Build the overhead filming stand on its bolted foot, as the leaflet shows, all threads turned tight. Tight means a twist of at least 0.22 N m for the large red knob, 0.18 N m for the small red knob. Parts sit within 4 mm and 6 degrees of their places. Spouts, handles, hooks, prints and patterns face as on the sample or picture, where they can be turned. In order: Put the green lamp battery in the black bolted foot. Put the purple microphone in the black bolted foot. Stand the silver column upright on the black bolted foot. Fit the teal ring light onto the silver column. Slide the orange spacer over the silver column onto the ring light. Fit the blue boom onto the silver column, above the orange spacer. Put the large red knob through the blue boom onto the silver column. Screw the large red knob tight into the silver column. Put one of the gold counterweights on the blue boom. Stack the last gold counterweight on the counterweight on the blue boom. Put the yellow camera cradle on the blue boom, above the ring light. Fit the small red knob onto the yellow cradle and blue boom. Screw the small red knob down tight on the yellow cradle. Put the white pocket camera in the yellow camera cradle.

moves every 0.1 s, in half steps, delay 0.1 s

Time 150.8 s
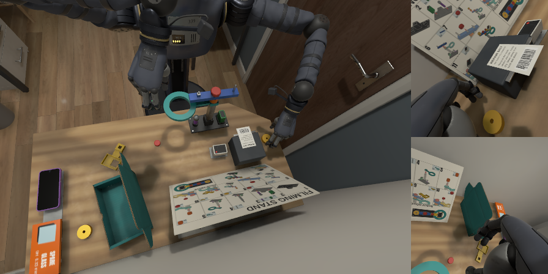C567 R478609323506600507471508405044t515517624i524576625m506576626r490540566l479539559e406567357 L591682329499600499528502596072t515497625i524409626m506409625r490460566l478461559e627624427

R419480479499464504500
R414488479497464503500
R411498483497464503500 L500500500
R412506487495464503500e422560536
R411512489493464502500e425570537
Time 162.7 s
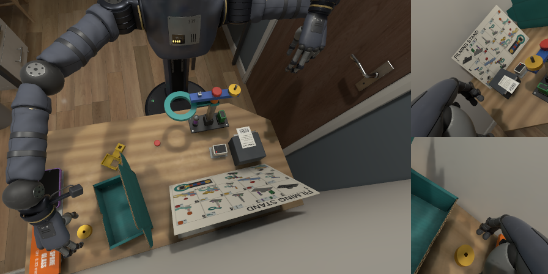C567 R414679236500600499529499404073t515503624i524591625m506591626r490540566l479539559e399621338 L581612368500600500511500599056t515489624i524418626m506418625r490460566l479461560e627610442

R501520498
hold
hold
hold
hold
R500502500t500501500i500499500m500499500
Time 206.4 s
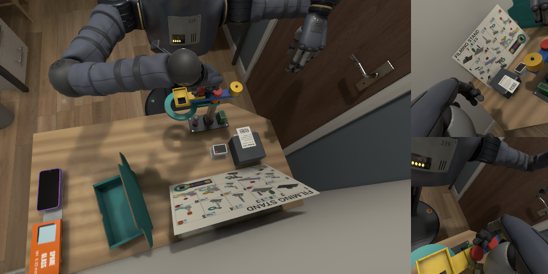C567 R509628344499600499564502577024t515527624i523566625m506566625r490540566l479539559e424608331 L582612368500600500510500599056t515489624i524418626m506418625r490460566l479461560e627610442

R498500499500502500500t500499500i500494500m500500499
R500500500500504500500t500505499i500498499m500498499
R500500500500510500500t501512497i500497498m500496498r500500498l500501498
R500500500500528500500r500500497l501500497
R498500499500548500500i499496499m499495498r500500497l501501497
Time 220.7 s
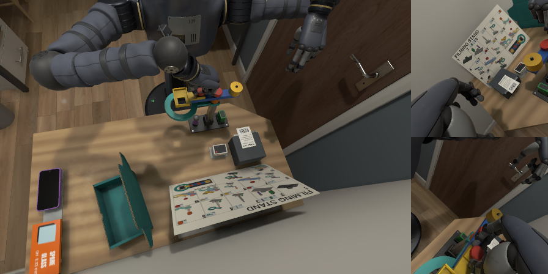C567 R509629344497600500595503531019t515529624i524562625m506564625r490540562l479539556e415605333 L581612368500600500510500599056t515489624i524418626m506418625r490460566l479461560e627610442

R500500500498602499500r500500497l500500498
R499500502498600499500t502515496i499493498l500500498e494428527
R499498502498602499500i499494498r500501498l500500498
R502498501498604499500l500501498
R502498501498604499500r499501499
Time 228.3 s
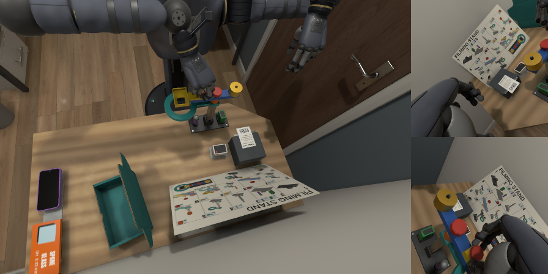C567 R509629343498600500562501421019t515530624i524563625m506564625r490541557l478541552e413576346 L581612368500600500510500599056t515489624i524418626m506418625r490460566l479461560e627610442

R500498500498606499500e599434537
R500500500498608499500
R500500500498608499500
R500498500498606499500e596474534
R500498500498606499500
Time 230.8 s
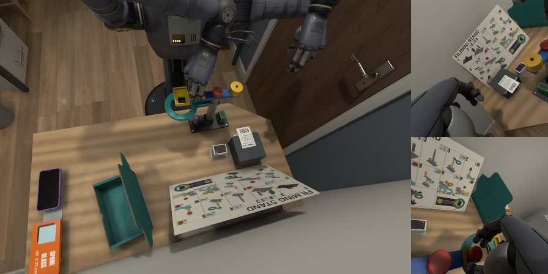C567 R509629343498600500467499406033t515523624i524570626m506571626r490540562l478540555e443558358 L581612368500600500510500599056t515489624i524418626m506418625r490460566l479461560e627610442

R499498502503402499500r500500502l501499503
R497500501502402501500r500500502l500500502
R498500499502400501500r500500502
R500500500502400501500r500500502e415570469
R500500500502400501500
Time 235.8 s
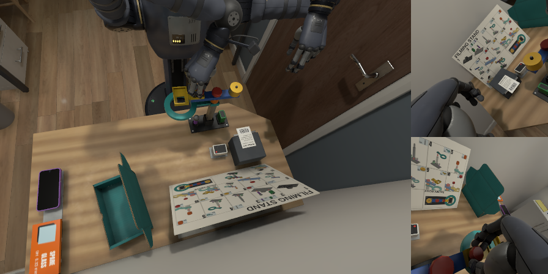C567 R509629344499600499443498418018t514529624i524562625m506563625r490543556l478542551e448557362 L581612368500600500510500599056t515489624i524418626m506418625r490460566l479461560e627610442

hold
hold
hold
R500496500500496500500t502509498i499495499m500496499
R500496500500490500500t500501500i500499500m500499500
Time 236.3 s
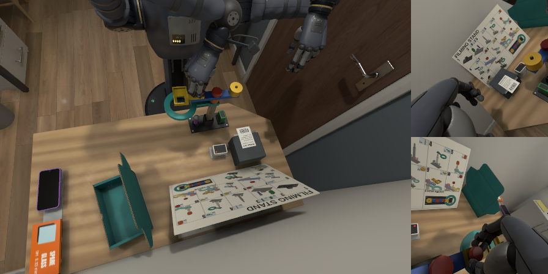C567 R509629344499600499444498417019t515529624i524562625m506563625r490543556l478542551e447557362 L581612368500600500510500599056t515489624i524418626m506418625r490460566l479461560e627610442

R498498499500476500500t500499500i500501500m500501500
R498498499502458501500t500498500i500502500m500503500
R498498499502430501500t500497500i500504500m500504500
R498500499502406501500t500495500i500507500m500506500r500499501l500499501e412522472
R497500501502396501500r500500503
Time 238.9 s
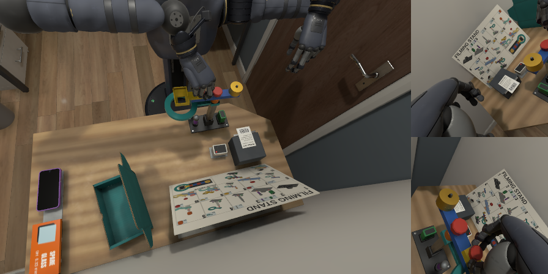C567 R509629344499600500573501431020t515528625i524563627m507563626r490540566l479539560e411575347 L581612368500600500510500599056t515489624i524418626m506418625r490460566l479461560e627610442

Rt502519493i498492496l501500497
Ri499490497m500493497r500500497
Rr500500497l501501497
Rm500492497r500500497
Ri498489497r500500497l500500498
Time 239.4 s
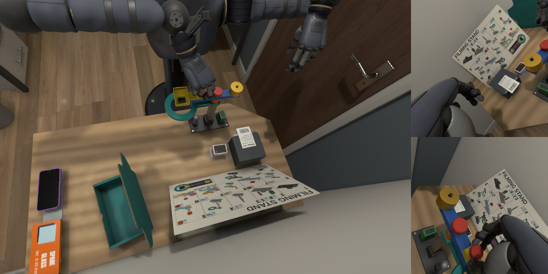C567 R509629344499600500573501431018t515531624i524564625m506564625r490540562l479539556e411575347 L581612368500600500510500599056t515489624i524418626m506418625r490460566l479461560e627610442

R500496500r500500497l500500498
hold
Rr500501497l500501498
hold
hold
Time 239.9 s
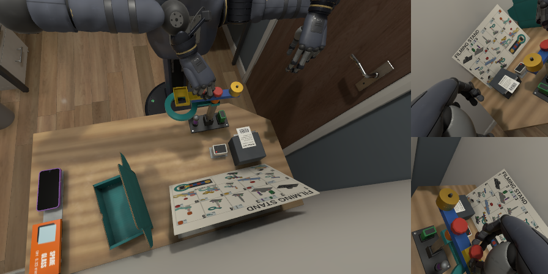C567 R509629344499600500573501431018t515530624i524564626m507564625r491540558l479540553e411575347 L581612368500600500510500599056t515489624i524418626m506418625r490460566l479461560e627610442

R500496500500506500500r499501499l500501499
R500496500500514500500
R500496500500534500500e522470515
R499498502498552499500t504519493i498489496m499492496r500502499l500501499
R499496502498558499500t505522492i498488495m499490495
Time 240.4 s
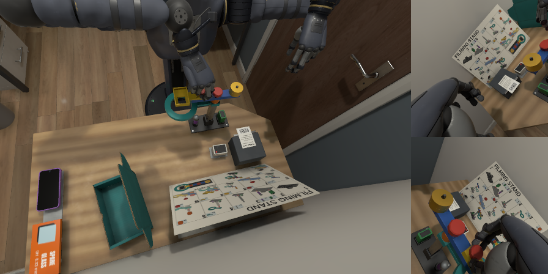C567 R509629344499600500559501419018t514530624i524564626m507564625r490542556l478541551e414572349 L581612368500600500510500599056t515489624i524418626m506418625r490460566l479461560e627610442

R497496501500558500500t506524491i498487495m499488495
R498496499500552500500t506525490m499487494e548464521
R498496499498540499500
R498496499498522499500t507525490i497488496
hold
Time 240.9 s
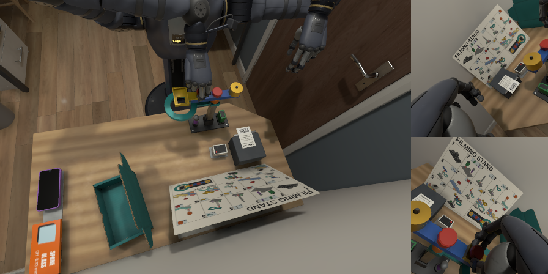C567 R509629344500600499518500402017t513531623i525562625m506565625r490543556l478542551e426563354 L582612368500600500510500599056t515489624i524418626m506418625r490460566l479461560e627610442

hold
R498496499500534500500
R497496501500562500500
R501494503499546502500
hold
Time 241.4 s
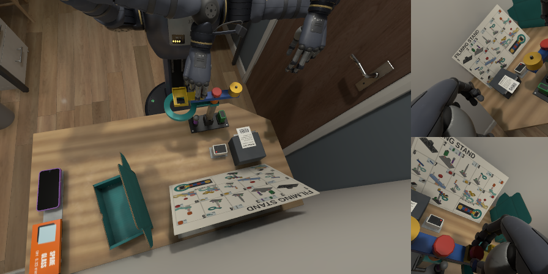C567 R509629344499600500490500400017t512531623i524562625m506565625r490543556l478542551e433560356 L582612368500600500510500599056t515489624i524418626m506418625r490460566l479461560e627610442

Rt510525491m500486494
hold
hold
Rt508522492i498490497m499488495
Rt504509498i499496499m499495498
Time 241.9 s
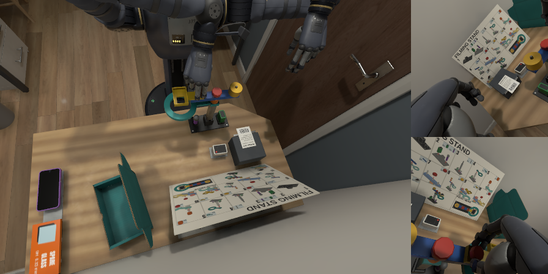C567 R509629344499600500488500401017t513531624i524562625m507565625r490543556l478542551e435559357 L582612368500600500510500599056t515489624i524418626m506418625r490460566l479461560e627610442

Rt500499500i500501500m500501500
Rt500498500i500502500m500502500
Rt500498500i500503500m500503500
Rt500497500i500504500m500504500
Rt502494500i500507500m500505500r500498504l500498503
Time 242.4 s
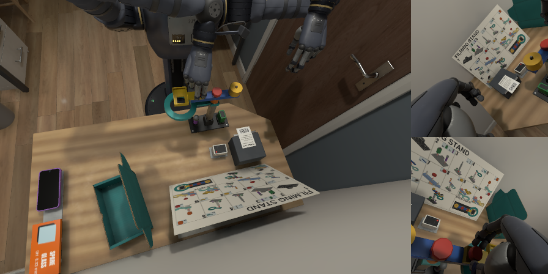C567 R509629344499600500488499401024t512527624i524565625m507568625r490543556l478542551e435559357 L581612368500600500510500599056t515489624i524418626m506418625r490460566l479461560e627610442

Rr500499504
Rt502497500r500498507l501498506
Rl501500504
Rr500500503l501500502
Rm499500500r500500502l500500502
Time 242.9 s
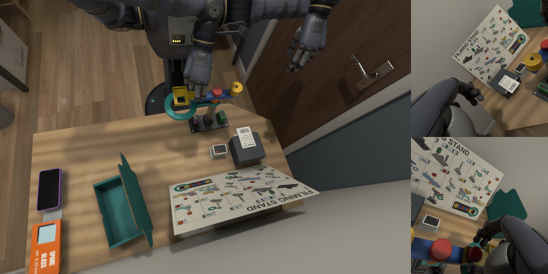C567 R509629344499600500488500401035t514522624i524571625m507572625r490541563l479540557e435559357 L581612368500600500510500599056t515489624i524418626m506418625r490460566l479461560e627610442

Rr500500502
Rl500500502
Rr500500502
hold
Rl501499501
hold
R500502500
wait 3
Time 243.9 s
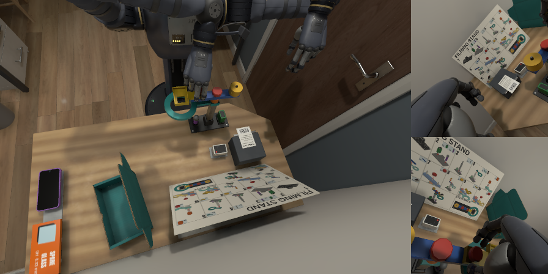C567 R509629344499600500488500401035t514522624i524571625m506572625r490541567l479539560e435559357 L581612368500600500510500599056t515489624i524418626m506418625r490460566l479461560e627610442

R498500499500482500500t501502500i499499500m500499500e479502500
R498500499500458500500t501506499i499497499m500497499r500500498l500501499
R498498499501428498500t501502500i500499500m500499500r500500499
R498500499503404499500t500499500l499500500e404552464
R498500499502392501500r500500501l500500501
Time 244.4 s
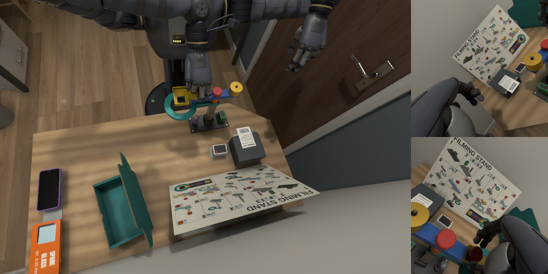C567 R509629344499600500528500404030t515525624i524570625m506570625r490541565l479540559e426563354 L582612368500600500510500599056t515489624i524418626m506418625r490460566l479461560e627610442

R500500500500398500500
R500500500501436498500
R501498498501476498500
R502498501
hold
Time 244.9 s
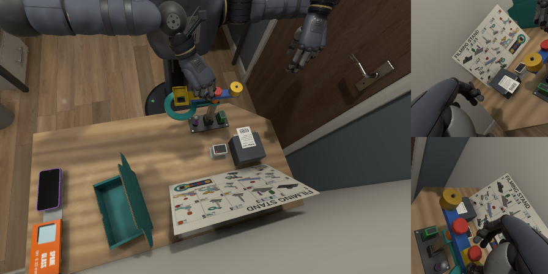C567 R509629343499600500577500436033t515523624i524570625m506571625r490541566l479539560e410577347 L581612368500600500510500599056t515489624i524418626m506418625r490460566l479461560e627610442

hold
hold
R498502499
hold
hold
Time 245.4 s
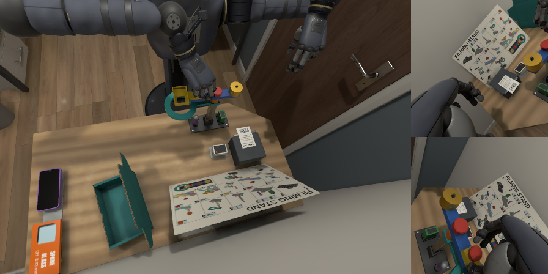C567 R509629344499600500577500436033t515523624i524570625m506571625r490541566l479539560e410577347 L581612368500600500510500599056t515489624i524418626m506418625r490460566l479461560e627610442

hold
R497500501t500507500i500492500m500492500
Rt500511500i500488500m500488500
Rt500511500i500489500m500489500
R499498502t500499500i500498500m500499500
Rt501512496i498495497m500496497r500500498l500500499
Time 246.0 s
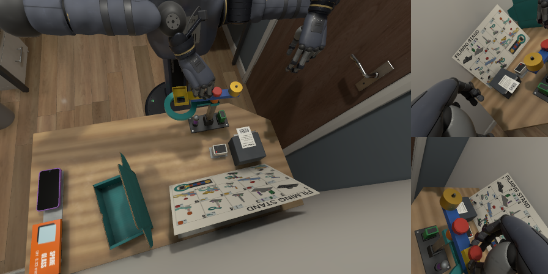C567 R508629344500600500577500436020t515527625i525563626m506562627r490541566l479539560e409577347 L581612368500600500510500599056t515489624i524418626m506418625r490460566l479461560e627610442

Rt503524491i497489495m500490494r500500497l500500497
Rt504532487i497484494m499485493l501500497
Rr500500497
Ri498482494m499485493r500500497l501501498
Rr500500497l500500498
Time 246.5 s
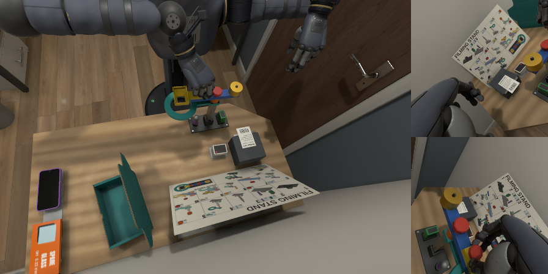C567 R508629344499600500577500436017t514530624i524563625m505562625r490541563l479540557e409577347 L581612368500600500510500599056t515489624i524418626m506418625r490460566l479461560e627610442

Rt504526490i497484494m501487494r500500497l500500498
R502496501t503520493i496486495m501492497r500500497l500500498
Rm501493497l500501498
Rr500501497l500501498
Rl500501498
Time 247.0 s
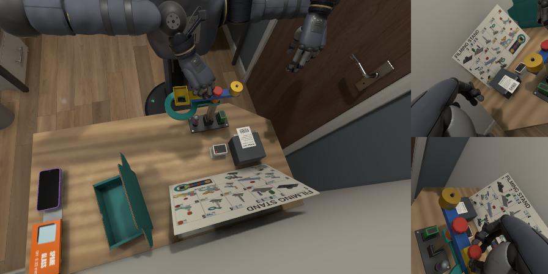C567 R508629344499600500577500436017t515530624i525563626m506560625r490540558l479541553e409577347 L581612368500600500510500599056t515489624i524418626m506418625r490460566l479461560e627610442

hold
R499498502498504499500r499501499l500501499
R499498502498510499500e506484508
R499498502500530500500
R499498502500562500500
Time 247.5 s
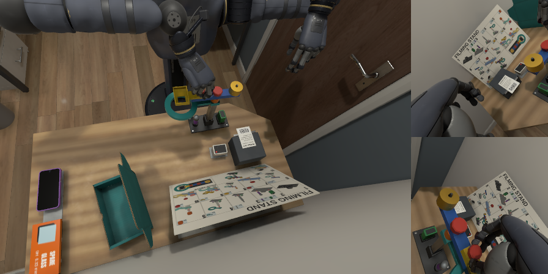C567 R508629344500600499573500431017t514530624i525563626m506561625r490542556l478542551e410576347 L581612368500600500510500599056t515489624i524418626m506418625r490460566l479461560e627610442

R500498500500572500500t505524491i497485494m499490495r500501499e561444527
R502496501498558499500t507527490i496484494m499487494
R500496500498536499500t510530488i496484494m499485493
R498496499500516500500t512529488
Rt514530488
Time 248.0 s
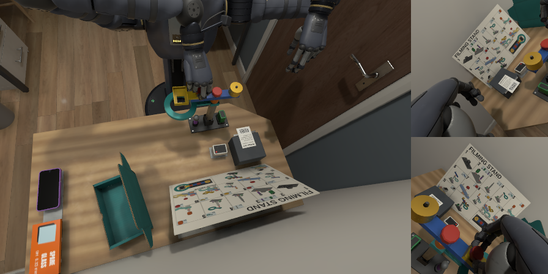C567 R509629344500600499533499406015t508531623i524561625m505562625r490543556l478542551e421565352 L582612368500600500510500599056t515489624i524418626m506418625r490460566l479461560e627610442

hold
R498494499
R499500502500500500500
Rt515530487i496484494
hold
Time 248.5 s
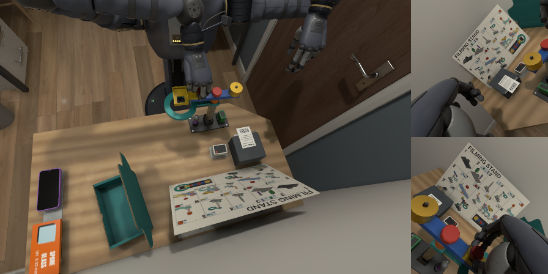C567 R509629344500600499533499406015t509531623i524561625m505562625r490543556l478542551e422565352 L581612368500600500510500599056t515489624i524418626m506418625r490460566l479461560e627610442

hold
Rt513526490i497485494m500486494
Rt507513497i499493498m500494498
Rt500499500i500501500m501500500
Rt500498500i500502500m500502500
Rt501498500i499503500m500503500
Rt501497500i499504500m500504500
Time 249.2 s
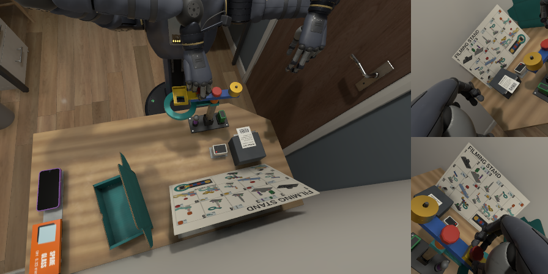C567 R509629344500600499533499406020t509528624i525563625m505564625r490543556l478542551e422565352 L581612368500600500510500599056t515489624i524418626m506418625r490460566l479461560e627610442

Rt503493500i500508500m500508500r500499502l500499501
Rt504494500i500507500m501506500r500498506l501498505
Rt504496501r500499504l500499503
Rt503499501r500498504l501499505
Rm501500500r500499505l500499504
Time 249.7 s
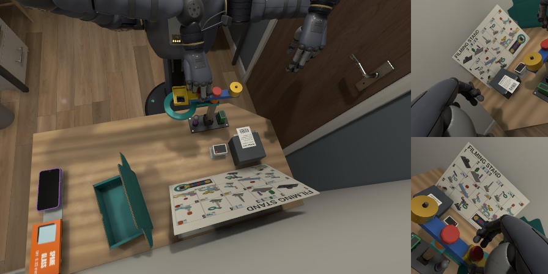C567 R509629344500600499533499406035t513522624i524572625m505572625r490541560l478540555e422565353 L581612368500600500510500599056t515489624i524418626m506418625r490460566l479461560e627610442

hold
Rr500501503l500500502
Rl501500501
Rr500500501
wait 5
R499498497500476500500t500501500i500499500m500499500
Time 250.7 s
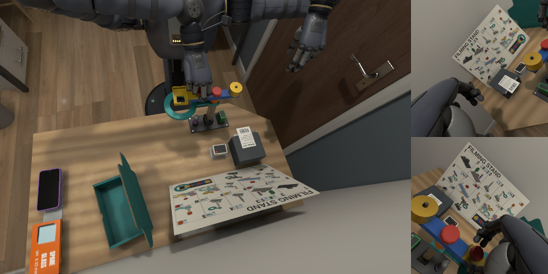C567 R509629344500600499533499406035t515521625i524572625m506572625r490540566l479539559e422565352 L581612368500600500510500599056t515489624i524418626m506418625r490460566l479461560e627610442

R499496497501450503500
R496498499502438501500
R498500499500442500500e453542483
R500500500498464499500
R502498501500488500500
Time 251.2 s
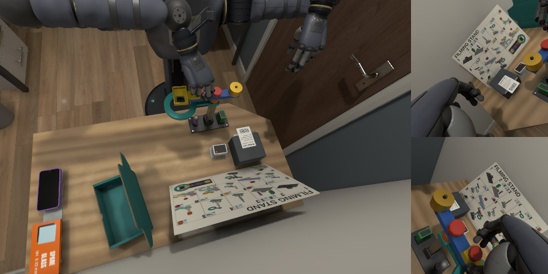C567 R508629344499600499568500426034t515522625i524571625m506571625r490540566l479539559e412573348 L581612368500600500510500599056t515489624i524418626m506418625r490460566l479461560e627610442

hold
R500500500
Rt500505500i500496500m500496500
R496502499501500498500t500513500i500488500m500488500
R496502499i500488500m500488500
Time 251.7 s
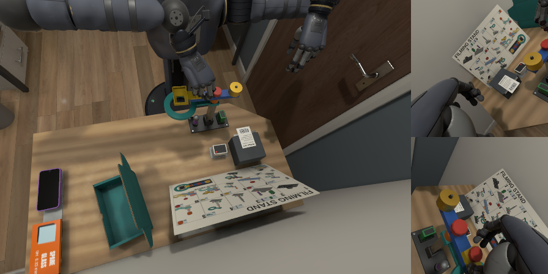C567 R508629344499600499571500430031t515523625i524570625m506570625r490540566l479539559e411575348 L581612368500600500510500599056t515489624i524418626m506418625r490460566l479461560e627610442

R498502499t501503499i499500499m500500499
Rt502514495i498498498m499498497r500500498l500500498
Rt503525489i498492496m499492494r500500497
Rt503528488i498487495m499487494r500500497l501500497
Rt502525490i498485495m500485494r500500497
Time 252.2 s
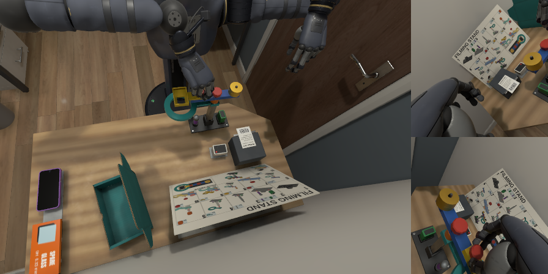C567 R508629344500600500572500430019t515532624i523565625m506565625r490540564l479539558e410575348 L581612368500600500510500599056t515489624i524418626m506418625r490460566l479461560e627610442

Rt501518494i499489497m500488496r500500497l501500498
R500498500500502500500r500500497l500500498
R500500500500506500500r500500497l500500498
R500500500500516500500t501520493l500500498
R499500502500546500500r500501497l500501498
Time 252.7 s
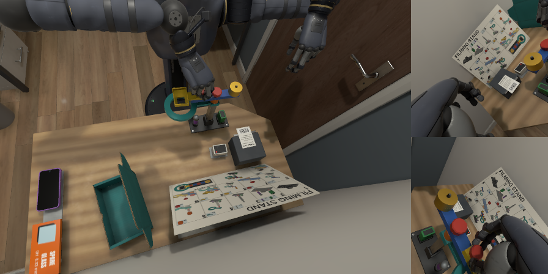C567 R508629344500600500569500428018t515531624i524564625m506564625r490540559l479539554e411575348 L581612368500600500510500599056t515489624i524418626m506418625r490460566l479461560e627610442

R500500500500572500500e559444525
R500498500500568500500t504522492l500501498
R500498500500548500500t508525491i498491497m499486494r500501499
R498498499500524500500t511527489i497489496m499484493l500501499
R497498497500508500500t512528488i497489496r499502499
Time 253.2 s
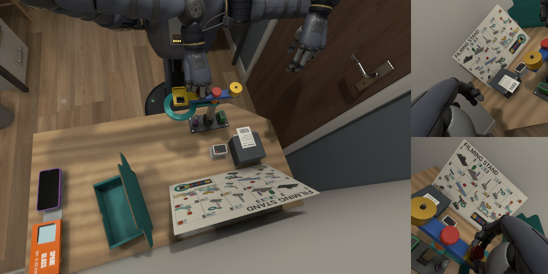C567 R509629344500600500527500404016t508532623i525561624m506565625r490541557l478541551e423565352 L582612368500600500510500599056t515489624i524418626m506418625r490460566l479461560e627610442

Rt513528489m499484493
Rt514528489
Rt511521493i497491497m500487495
Rt504507498i499497499m501496498
Rt500499500i500501500m501501500
Rt500498500i500502500m500502500
Rt501497500i500504500m500503500
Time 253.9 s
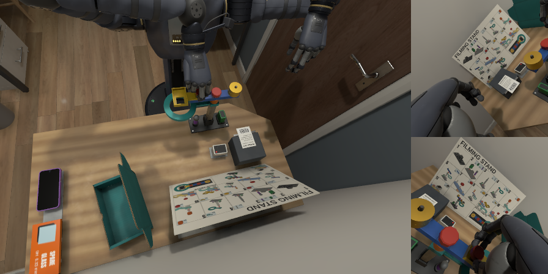C567 R508629344500600500526499403018t507531623i525562624m506566625r490542556l478542551e423564353 L581612368500600500510500599056t515489624i524418626m506418625r490460566l479461560e627610442

Rt501497500i500504500m500504500
Rt504492500i500507500m500505500r500498504l500498504
Rt505494501i499506501m500503500r500499504l500499503
Rt505496501r500500505l501498506
Rr500499505l501499504
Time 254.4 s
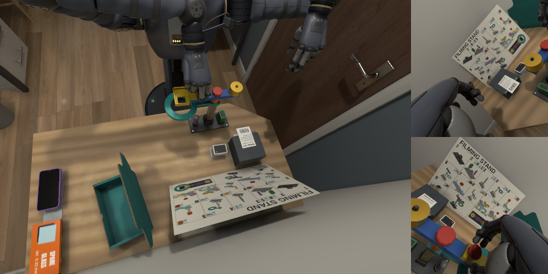C567 R508629344500600500525500403033t511523623i525570625m506572625r490541559l478540554e423564353 L581612368500600500510500599056t515489624i524418626m506418625r490460566l479461560e627610442

Rt502500500r500499505l501499504
Rr500499503
Rt501500500r500500502l500500502
hold
hold
R499486502 L492510487498508499500t500506500i500494500m500494500
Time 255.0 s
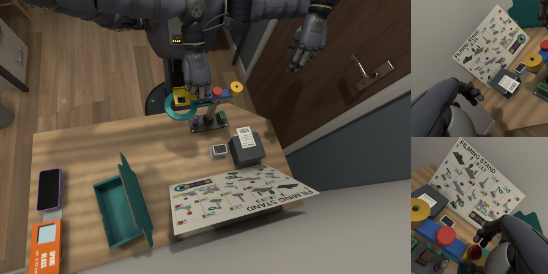C567 R508629344500600500525500403035t515522624i524572625m506572625r490540566l478539560e423564353 L581612368500600500510500599056t515489624i524418626m506418625r490460566l479461560e627610442

R497474501 L484518470497518501500
R490468497500498500500 L480524458497526503500m500495500
R480470492500496500500 L477526453495532503500
R453474483500492500500e436510509 L476526455494536505500
R424478474500486500500e405526510 L478524457494538505500
